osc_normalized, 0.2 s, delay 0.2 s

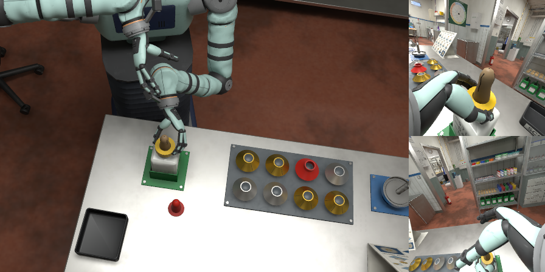R 427 31 1265, 40 71 -58, 81 -57 -12, 81, tips 13 -10 103, 18 89 104, 3 90 105. L 489 15 978, 64 -51 -57, -62 -78 0, 53, tips 13 -6 104, 17 -71 105, 3 -72 105. Camera 1024 -20 2186, -41 12 -90, 16 99 5

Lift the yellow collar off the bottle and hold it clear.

[0.001, 0.003, -0.001, 0.000, 0.000, 0.000, -1.00, 0.000, 0.000, 0.000, 0.000, 0.000, 0.000, 0.000, 0.000, 0.000, -0.001, -0.001, 0.018, -0.002, 0.002, 0.011, 0.05, 0.000, 0.000, 0.000, 0.000, 0.000, 0.000, 0.000, 0.000, 0.000]
